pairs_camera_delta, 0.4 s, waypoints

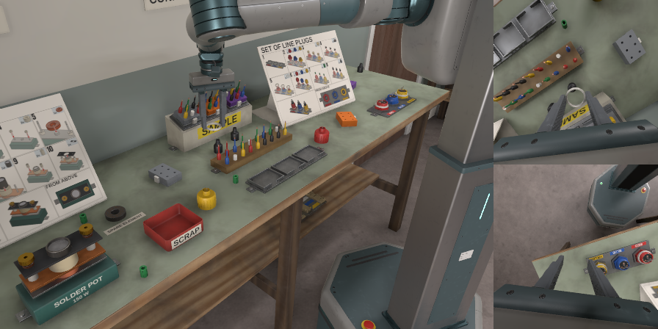R 770 -382 1630, 0 86 51, -94 17 -29, 60. L -106 -130 1282, -1 86 51, -93 17 -31, 49. Base. Camera 651, 0 -86 -52

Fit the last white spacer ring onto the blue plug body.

R: position x=+0 y=+0 z=+0 rotation rx=+0.0 ry=-0.1 rz=+0.1 | L: position x=+147 y=-41 z=+72 rotation rx=+0.2 ry=+0.3 rz=-0.4 grip=-3 | base forward=+0 left=+0 turn_left=+0.0
